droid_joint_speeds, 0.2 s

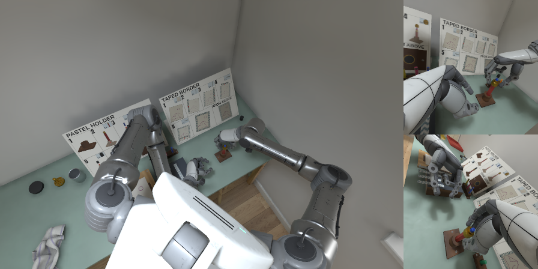R joints 52 36 -70 102 75 -51 -25, 553 -4 111, 1 -1 -100, -5 100 -1, 31, tips 15 27 134, 26 74 136, 7 75 135, -11 43 71. L joints 67 25 -140 124 -13 -106 -150, 431 53 113, 49 -58 -64, -76 -64 0, 13, tips 15 -30 134, 17 -71 136, 7 -47 80, -11 -43 71. Torso joints 822. Base. Camera 57 -23 1139, 46 13 -88, 28 -96 0

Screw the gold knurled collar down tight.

[0.39, -0.32, 0.00, -0.74, 1.30, -0.86, -2.26, 0.69, 0.000, 0.000, 0.000, 0.000, 0.000, 0.000, 0.000, 0.000, 0.000, 0.000, 0.000, 0.000, 0.00, 0.00, 0.00, 0.00, 0.00, -0.01, 0.00, 0.87, 0.000, 0.000, 0.000, 0.000, 0.000, 0.000, 0.000, 0.000, 0.000, 0.000, 0.000, 0.000, 0.000, 0.000, 0.000, 0.00]
